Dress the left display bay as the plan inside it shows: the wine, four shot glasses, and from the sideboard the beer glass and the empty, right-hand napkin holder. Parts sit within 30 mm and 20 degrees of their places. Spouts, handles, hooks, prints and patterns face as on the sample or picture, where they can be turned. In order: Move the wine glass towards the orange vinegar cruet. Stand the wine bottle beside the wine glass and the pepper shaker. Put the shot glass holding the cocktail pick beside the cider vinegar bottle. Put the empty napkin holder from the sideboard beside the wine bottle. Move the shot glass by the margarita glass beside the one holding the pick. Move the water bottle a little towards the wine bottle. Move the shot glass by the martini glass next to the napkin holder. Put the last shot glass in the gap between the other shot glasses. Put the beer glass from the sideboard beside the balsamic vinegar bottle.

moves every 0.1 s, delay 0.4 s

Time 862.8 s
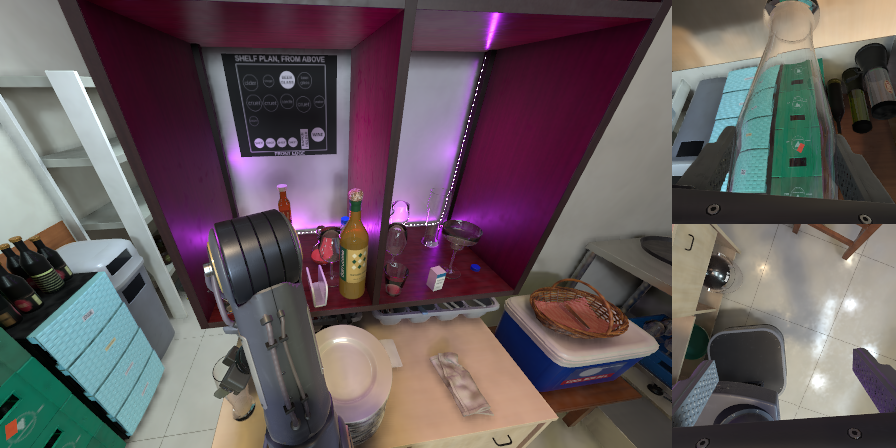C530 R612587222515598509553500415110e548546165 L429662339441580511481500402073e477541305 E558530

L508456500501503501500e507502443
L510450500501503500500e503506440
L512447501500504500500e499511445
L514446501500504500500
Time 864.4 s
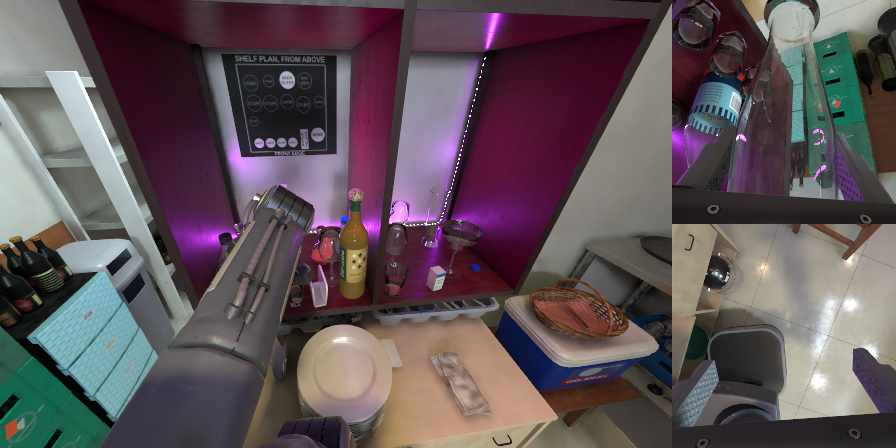C530 R612587223515598509553500415110e548546165 L451582346445579525459500409073e475545256 E558530

L508484553501509501500
L507491555500508500500
L507496556500508500500
L506500555501507500500
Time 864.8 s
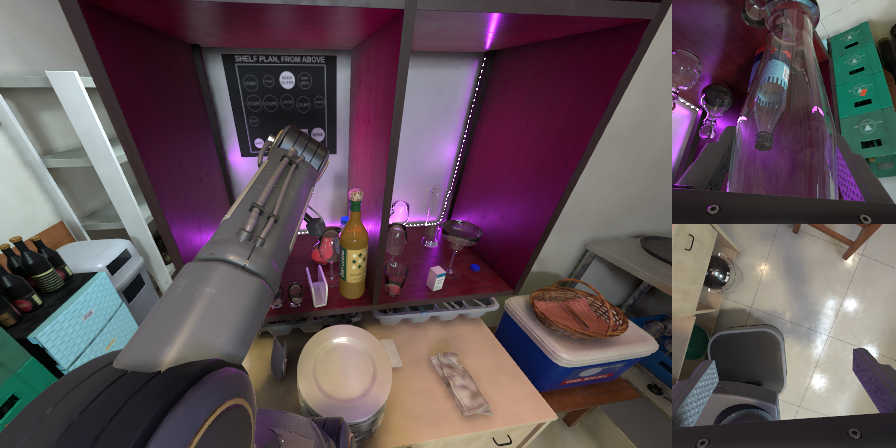C530 R612587222515598509553500415110e548546165 L457566363448580531448500415073e474541273 E558530

L507502555501507500500
L509505554501508500500
L510508553501508501500
L511511552501507501500
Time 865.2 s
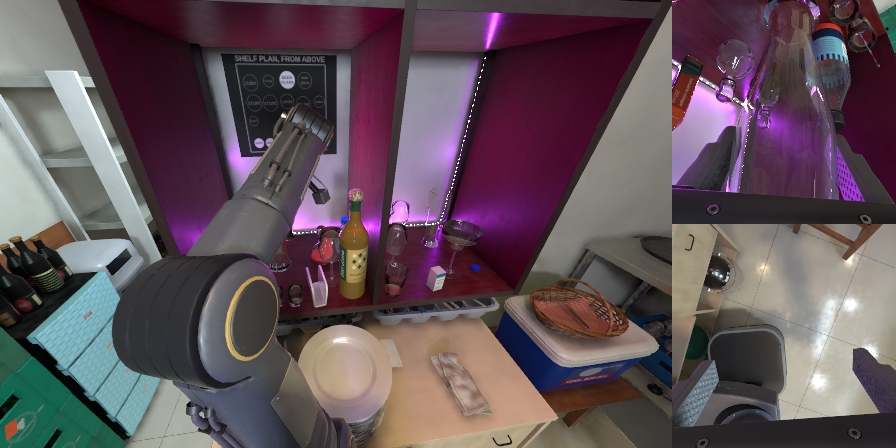C530 R612587222515598509553500415110e548546165 L461563390453580538437500422073e474540294 E558530

L512513552500507500500
L511515552500507500500
L508518551501507500500
L505521550501507500500
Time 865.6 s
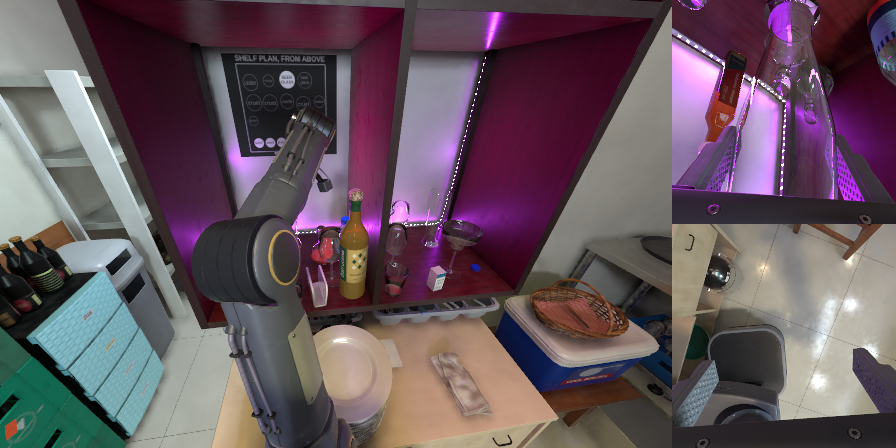C530 R612587222515598509553500415110e548546165 L465567414457579543429500430073e477545315 E558530

L501522546501506500500
L498522536500504500500
L496520525500503500500
L497516513
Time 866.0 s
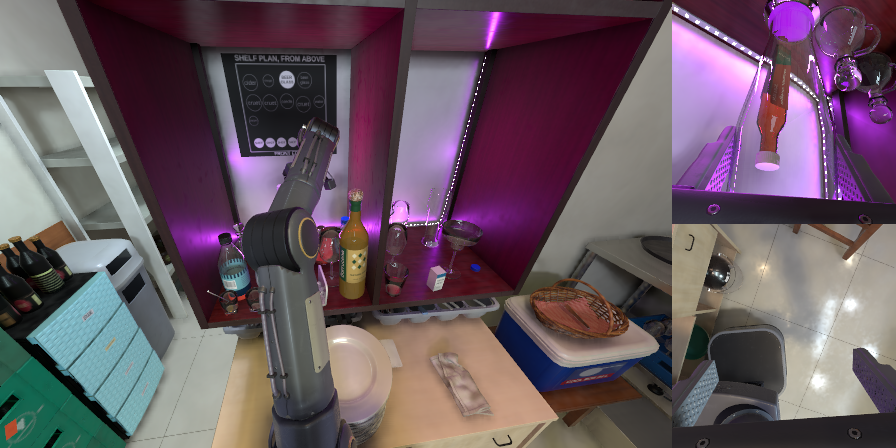C530 R612587222515598509553500415110e548546164 L469574434461579547423500436073e481555335 E558530

L498513505
L499506500
hold
hold
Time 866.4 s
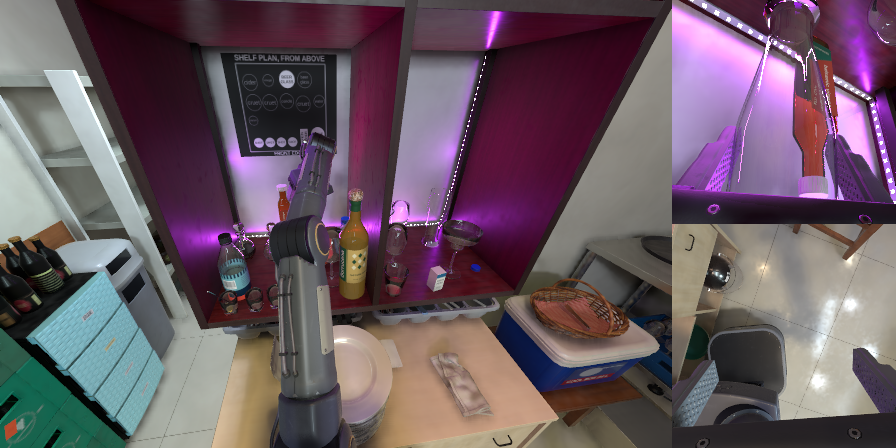C530 R612587222515598509553500415110e548546164 L469586449464580549419500441073e483564346 E558530

hold
hold
L499497497
L499497496
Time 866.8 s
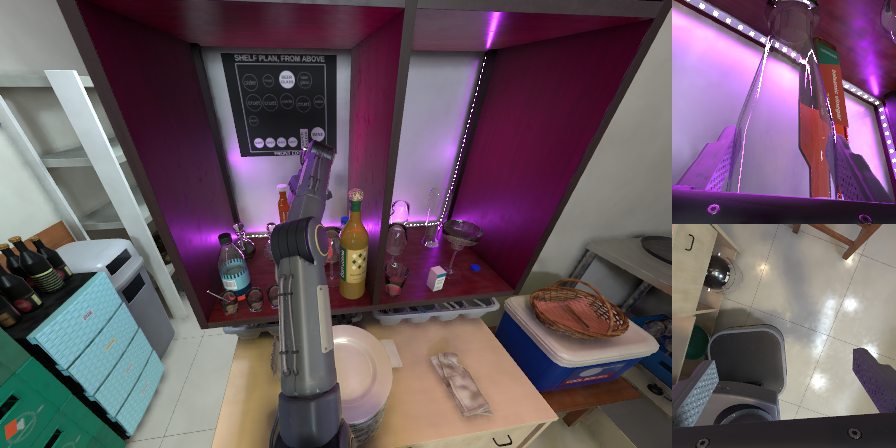C530 R612587222515599509553500415110e548546164 L468588450464580549419500441073e483565346 E558530

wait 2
L500497498
hold
L500499498e496500499
L501501498e496500498
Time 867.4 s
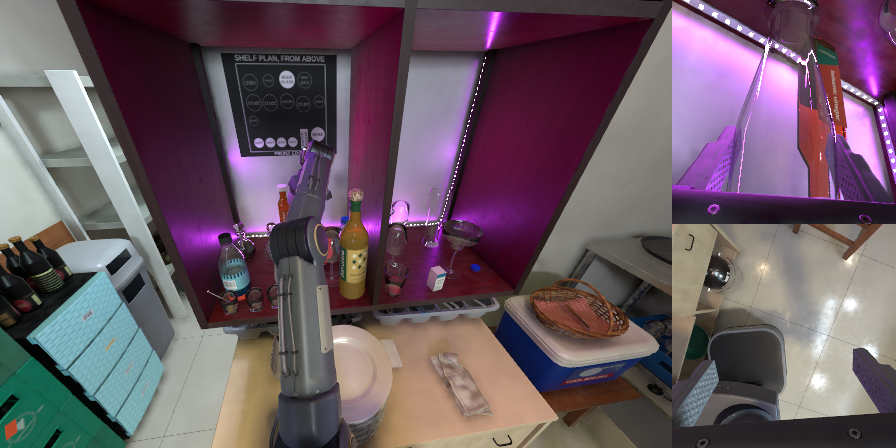C530 R612587222515599509553500415110e548546164 L468588449464580549419500441073e483564346 E558530

L500502498
L500503498
L500504498
L500504498
L500504497
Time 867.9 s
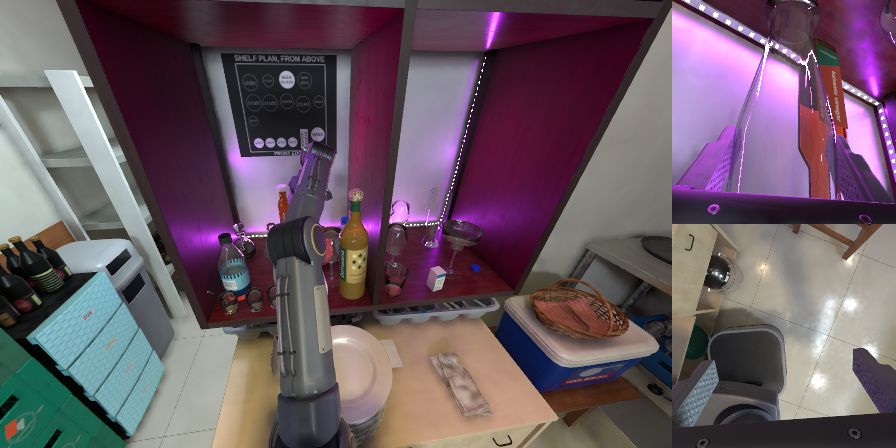C530 R612587222515599509553500415110e548546164 L469589449464579549419500441073e482564346 E558530

L500498498
hold
hold
hold
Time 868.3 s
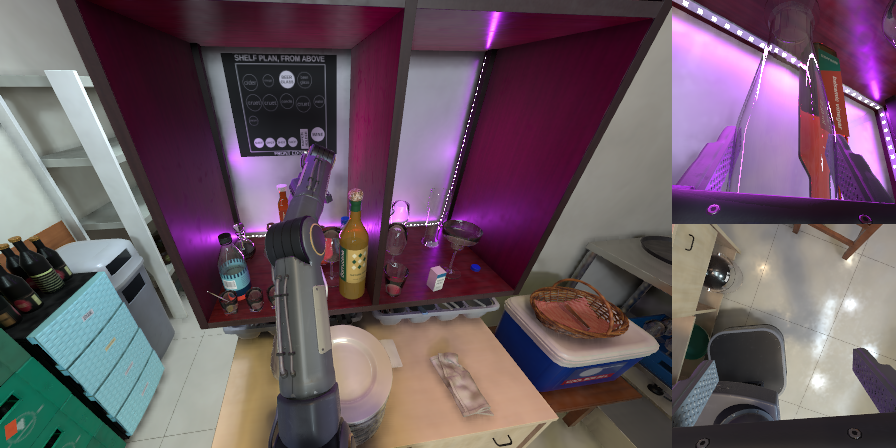C530 R612587222515598509553500415110e548546164 L469590449464579549419500441073e481563345 E558530

hold
hold
L499498498500500500515
hold
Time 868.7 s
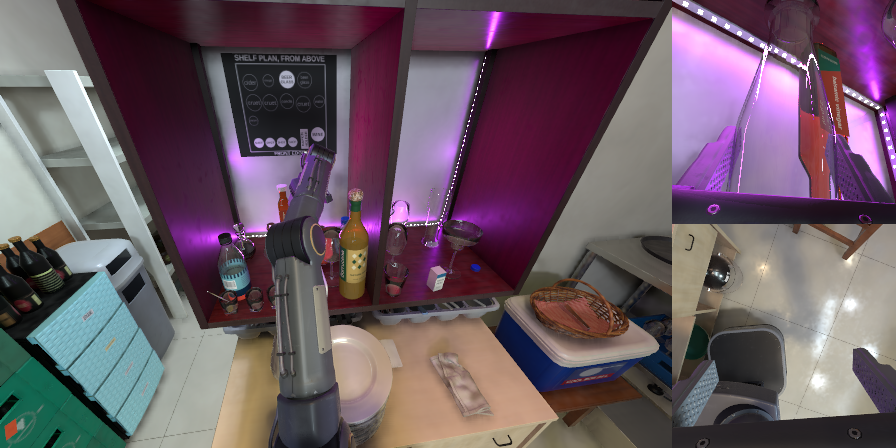C530 R612587222515598509553500415110e548546164 L469590449464580549419500441073e482564345 E558530

hold
hold
L500499498
hold
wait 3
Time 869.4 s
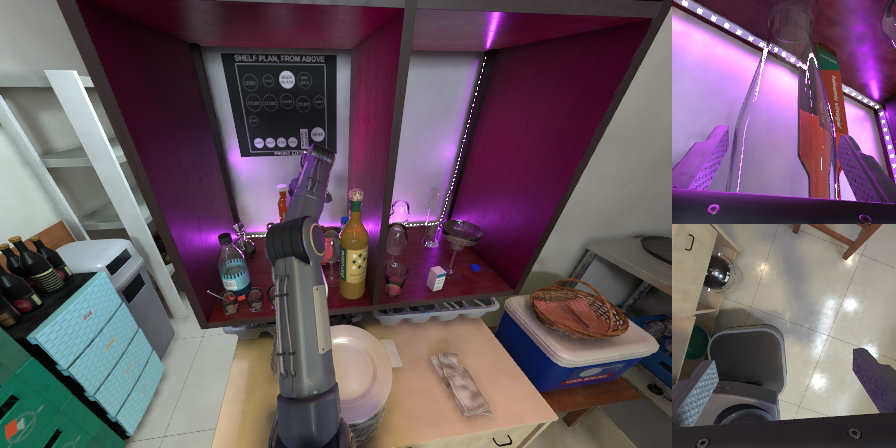C530 R612587222515598509553500415110e548546165 L469590449464579549419500441088e481564345 E558530

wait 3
L504498493
L508497488
L510496483501501500500
L510496481500501500500
L511495478
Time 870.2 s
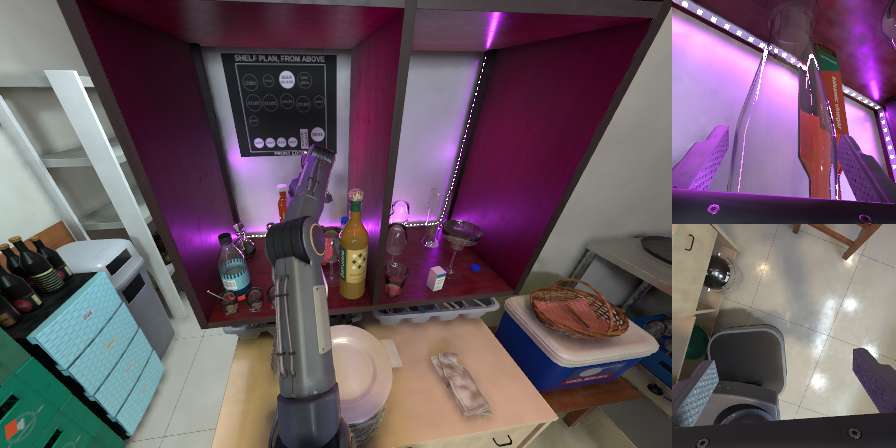C530 R612587222515598509553500415110e548546164 L470590448464580549419500441088e481563344 E558530

L512494476499501499500
L514492468499502498500
L515490459500503498500
L513488451500503498500
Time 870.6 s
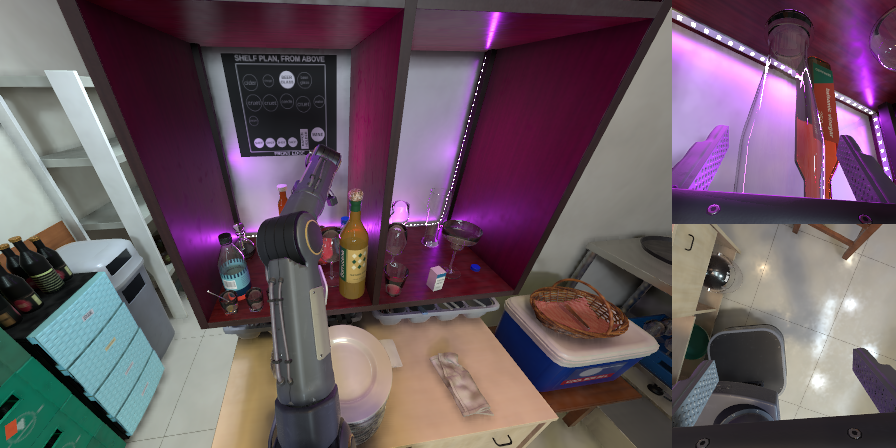C530 R612587222515598509553500415110e548546165 L474589441464579549419500442088e480556337 E558530

L509487448500502497500
L502486448500502497500
L496487450500502497500
L493488456
